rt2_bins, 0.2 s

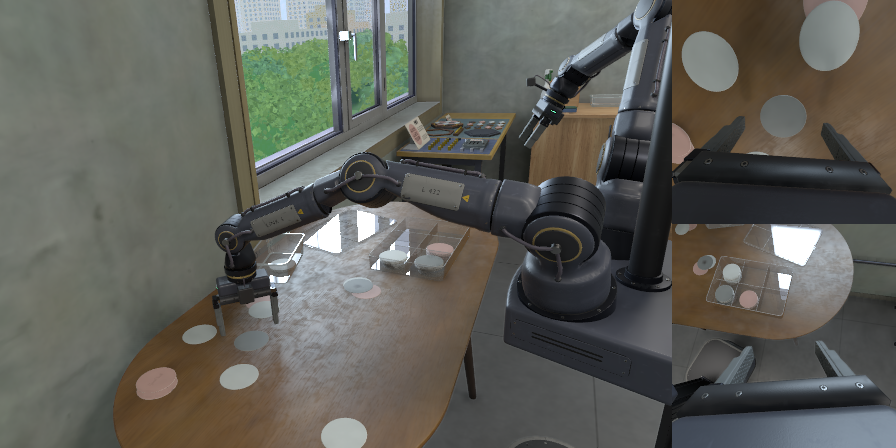R 398 -473 1064, 43 27 -86, 54 -84 0, 88. L 641 424 795, 0 0 -100, -49 -87 0, 110. Base. Camera -168 956 1398, 65 -67 -37, -73 -68 -6

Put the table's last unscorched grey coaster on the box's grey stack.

0 128 128 128 128 128 128 50 128 131 125 128 128 128 0 128 128 128
